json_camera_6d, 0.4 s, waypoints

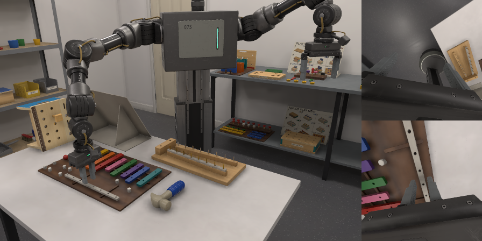R -348 218 1098, 3 93 36, -57 31 -76, 27. L 504 -164 1061, 3 93 36, -99 7 -12, 110. Base. Camera 643, -3 -93 -36
{"right": {"position": [-0.348, 0.218, 1.098], "rotation": [0.823, 0.182, -0.539, -0.568, 0.308, -0.763], "gripper": 0.027}, "left": {"position": [0.504, -0.164, 1.061], "rotation": [0.137, 0.354, -0.925, -0.990, 0.073, -0.118], "gripper": 0.110}, "base": [0.000, 0.000, 0.000]}

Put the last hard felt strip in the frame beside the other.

{"right": {"position": [-0.347, 0.242, 1.105], "rotation": [0.823, 0.182, -0.538, -0.568, 0.308, -0.764], "gripper": 0.027}, "left": {"position": [0.504, -0.164, 1.061], "rotation": [0.137, 0.354, -0.925, -0.990, 0.073, -0.118], "gripper": 0.110}, "base": [0.000, 0.000, 0.001]}
